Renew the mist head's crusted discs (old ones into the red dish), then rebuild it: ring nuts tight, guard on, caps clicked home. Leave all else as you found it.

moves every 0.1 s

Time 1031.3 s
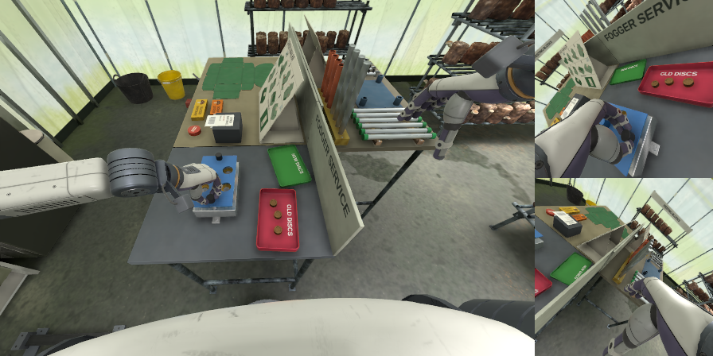C552 R577561325500600500491500600096t515488623i521606624m504606625r487607622l472604602e639548254 L460614321500600500439500421014t515469624i524440625m506439625r490457556l478458551e368555272 E494552

L500506501
L500506501
hold
Lt501488497i499505499m500506498
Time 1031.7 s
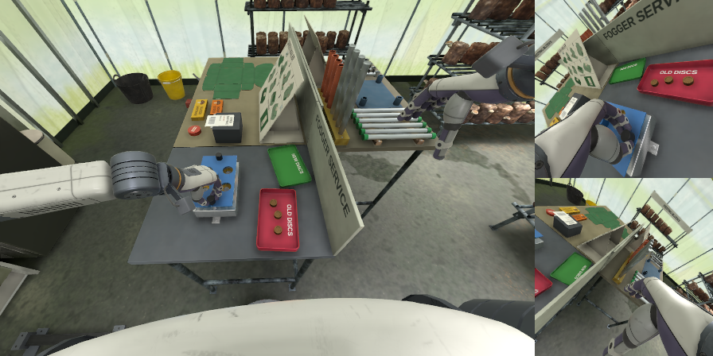C552 R577561325500600500491500600096t515488623i521606624m504606625r487607622l472604602e639548254 L460616322500600500439500421014t515469624i524440625m506440625r490457556l478458551e368556272 E494552

Lt501486496i499506498m500507497
Lt501485496
L500502500
Lt501492498i499503499m500503499
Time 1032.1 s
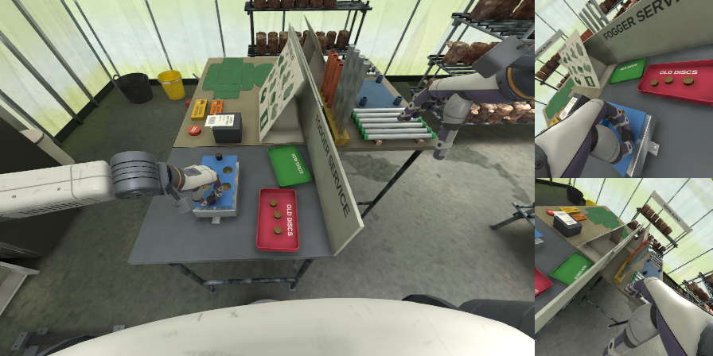C552 R577561325500600500491500600096t515488623i521606624m504606625r487607622l472604602e639548254 L460616322500600500439500421014t515469624i524441625m506440625r490457556l478458551e368556272 E494552

Lt500500499i500500501m500500501
Lt500502500i500498500m500498500
Lt500504500i500496500m500496500
L500500500t500509500i500489500m500489500r500501502l500501501
L500496500t501509500i500488500m500488500r501504503l500500503
